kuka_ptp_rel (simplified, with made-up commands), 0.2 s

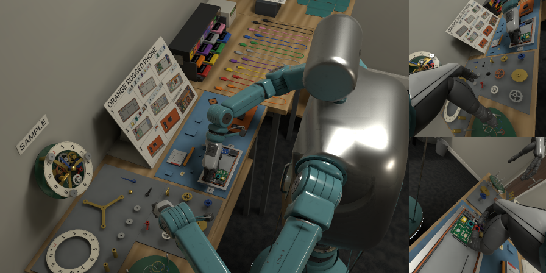R joints 51 27 -68 98 68 -59 -31, 403 -14 14, 0 0 -100, 3 100 0, 9, tips 18 30 106, 18 64 108, 7 44 72. L joints 22 73 -20 123 76 -59 -3, 422 302 149, 0 0 -100, -77 64 0, 96, tips 15 12 123, 21 -106 124, 4 -106 125. Torso joints 318. Base. Camera 88 891 1253, 24 -64 -73, -94 -34 -1

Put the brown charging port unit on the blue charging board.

R: PTP_REL {A1 0.59, A2 0.69, A3 0.50, A4 1.18, A5 0.60, A6 -0.87, A7 0.51}
R: GRIP(8.1)
R: SET_thumb({thumb_x 0.1, thumb_y 1.0, thumb_z 0.0})
